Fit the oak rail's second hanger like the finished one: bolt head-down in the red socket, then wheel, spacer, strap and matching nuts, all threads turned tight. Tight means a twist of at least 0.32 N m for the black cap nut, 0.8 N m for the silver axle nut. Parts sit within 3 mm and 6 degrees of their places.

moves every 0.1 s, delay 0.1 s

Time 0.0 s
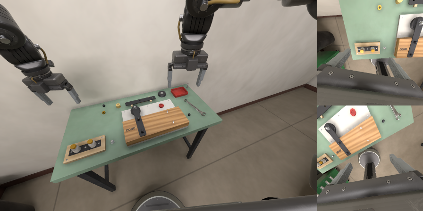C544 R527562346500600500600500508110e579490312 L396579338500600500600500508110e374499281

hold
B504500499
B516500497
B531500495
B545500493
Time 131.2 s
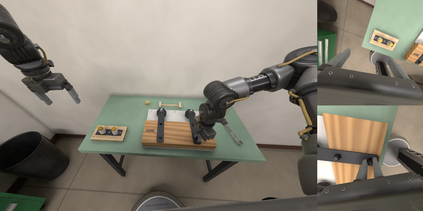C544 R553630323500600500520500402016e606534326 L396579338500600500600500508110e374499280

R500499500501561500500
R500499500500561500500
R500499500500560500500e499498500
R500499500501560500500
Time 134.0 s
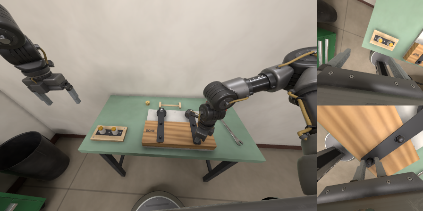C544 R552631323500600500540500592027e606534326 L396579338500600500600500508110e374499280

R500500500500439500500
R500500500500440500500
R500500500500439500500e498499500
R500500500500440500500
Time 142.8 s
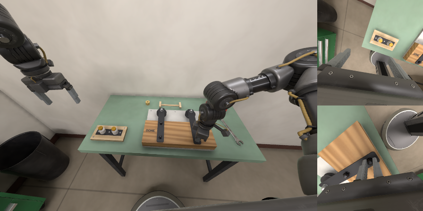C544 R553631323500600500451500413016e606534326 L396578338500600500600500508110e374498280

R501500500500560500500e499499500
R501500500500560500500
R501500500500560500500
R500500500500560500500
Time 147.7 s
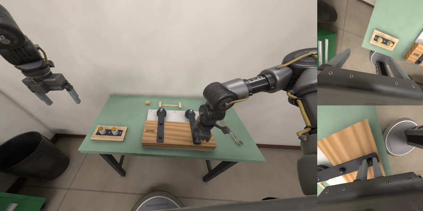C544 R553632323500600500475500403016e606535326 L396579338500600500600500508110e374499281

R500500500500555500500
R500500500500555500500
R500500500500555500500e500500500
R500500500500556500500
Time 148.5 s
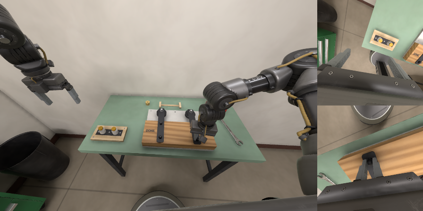C544 R552632323500600500404500528016e606535326 L396579338500600500600500508110e374499280

R501500500500556500500e501499499
R501500500500556500500
R501500500501556500500
R501500500500556500500
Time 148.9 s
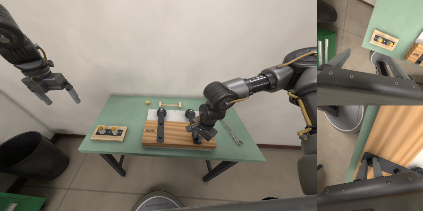C544 R553631323500600500453500588016e607534326 L396579338500600500600500508110e374499280

R501500500500556500500e499498500
R501500500500556500500
R501500500500556499500
R501500500500555499500
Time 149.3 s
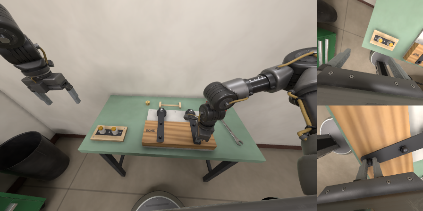C544 R553632323500600500532500595016e607534326 L396579338500600500600500508110e374499280

R501500500500552500500e499499500
R501500500500534500500
hold
hold
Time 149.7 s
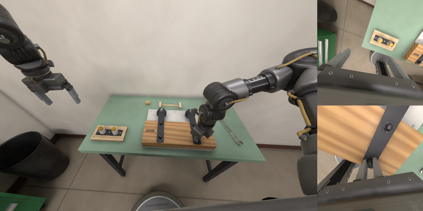C544 R553632323500600500583500555016e606535326 L396579338500600500600500508110e374499280

hold
R500500500500502500514
hold
hold
hold
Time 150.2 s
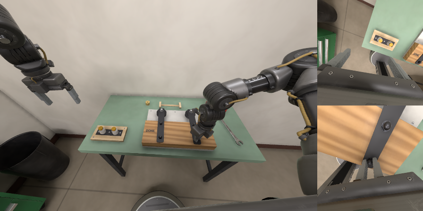C544 R553632323500600500585500553021e606535326 L396579338500600500600500508110e374499280

hold
hold
R500495500
R500487500
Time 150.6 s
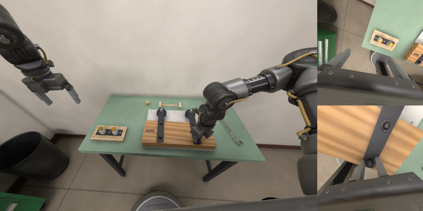C544 R553632323500600500585500552030e606535326 L396579338500600500600500508110e374499280

R503483501
R507486501500502500500
R521491506500504500500
R540496512500506500500
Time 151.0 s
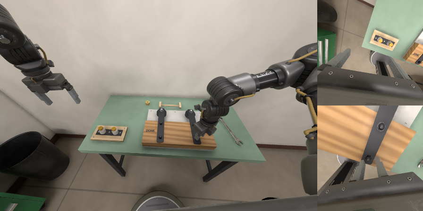C544 R555626324500600500586500551030e609531324 L396579338500600500600500508110e374499281

R556499517500508500500e550504467
R564500519500510500500e550505462
R564500519500510500500e544506462
R565500520500509500500e538508463
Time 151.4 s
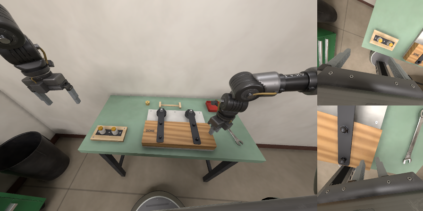C544 R577625331500600500592500540030e626532311 L396579338500600500600500508110e374499280

R565500520500509499500e531508467
R564500520501509499500e525509471
R560501518501509499500e518506477
R551502515500508499500
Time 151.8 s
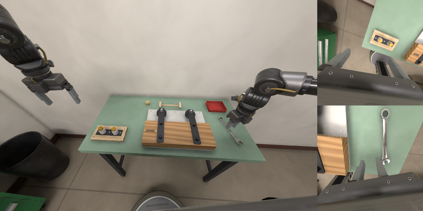C544 R601625338500600500596500529030e641535297 L396579338500600500600500508110e374499280

R534509511500506499500
R516520506
R504523503
R500517501
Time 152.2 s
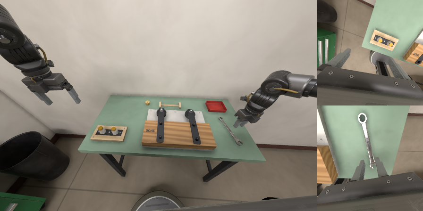C544 R617631343500600499598500521030e644538293 L396579338500600500600500508110e374499280

R500509500
hold
hold
hold
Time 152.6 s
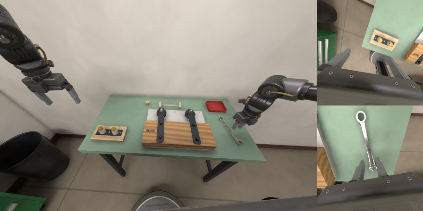C544 R617634343500600500598500521030e643541295 L396579338500600500600500508110e374499280

hold
R500509500500501500500
R501519500500502500500
R501529500
R500532500e500519504
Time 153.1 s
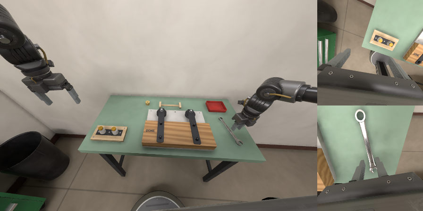C544 R617638343500600500598500519030e643542295 L396579338500600500600500508110e374499281

R500526500
R500516500
hold
hold
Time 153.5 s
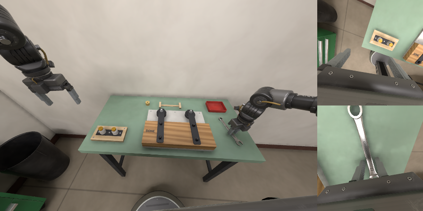C544 R617649343500600500598500519030e642549297 L396579338500600500600500508110e374499280

hold
R500500500501500500477
hold
hold
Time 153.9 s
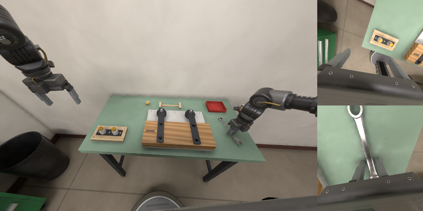C544 R617650343500600500598500519030e643549297 L396579338500600500600500508110e374499281

hold
hold
hold
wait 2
R499492500500498500500
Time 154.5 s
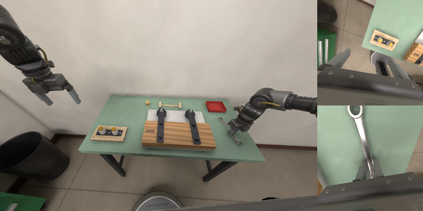C544 R617650343500600501598500519018e643550297 L396579338500600500600500508110e374499281

R498482501499493500500
R494468505500478500500
R489457508500462500500
R485453511500451500500e491472507
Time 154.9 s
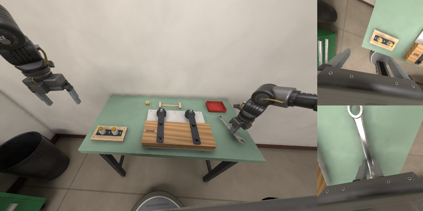C544 R616643344500600500594500533018e643546296 L396579338500600500600500508110e374499280

R483458514500446500500e487472511
R483474514500446500500e486480513
R483488514500444500500
R483498514500445499500
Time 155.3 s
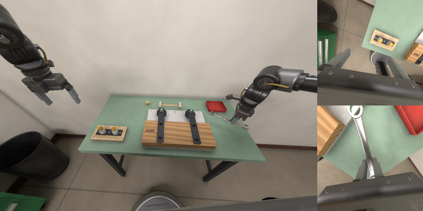C544 R610627349500600500555500583018e639535300 L396579338500600500600500508110e374499281

R483500514500445500500
R483500514500445500500e483492516
R483499514501444500500e484495515
R482499513501445500500e485499514
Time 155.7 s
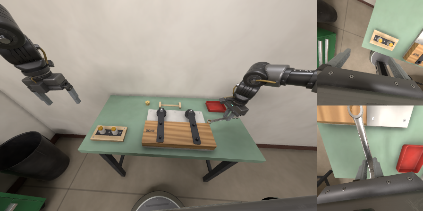C544 R602626355500600500468500595018e631533307 L396579338500600500600500508110e374499280

R483499514500444500500
R483499514500445500500
R483499514500444500500e484501514
R483500513500444500500e484500513
